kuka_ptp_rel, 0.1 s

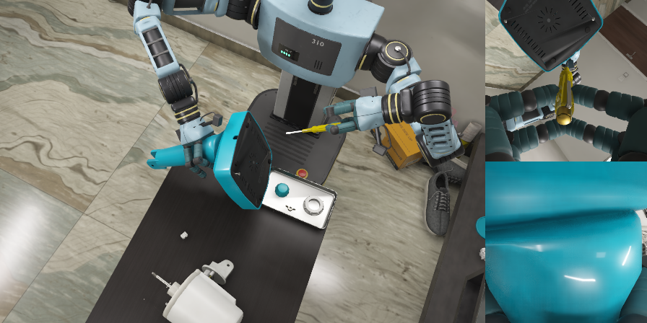R joints 112 48 -105 101 -67 34 -138, 575 -49 139, 45 69 -57, 85 -14 50, 16, tips 19 -19 108, 19 14 112, -19 15 129, -19 -9 107. L joints 84 47 -26 97 -67 93 31, 452 151 348, 26 -81 -52, 76 -15 63, 6, tips 19 10 107, 19 -12 107, -19 -5 108, -19 5 108. Torso joints 449. Camera 1023 210 1157, -44 -17 -88, -46 89 5

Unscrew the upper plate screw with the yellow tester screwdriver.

R: PTP_REL {A1 -2.43, A2 -3.50, A3 1.19, A4 -5.38, A5 0.36, A6 -0.43, A7 -2.76}
R: GRIP(1.4)
L: PTP_REL {A1 -1.47, A2 1.58, A3 2.61, A4 0.59, A5 -0.09, A6 1.18, A7 -10.63}
L: GRIP(0.0)
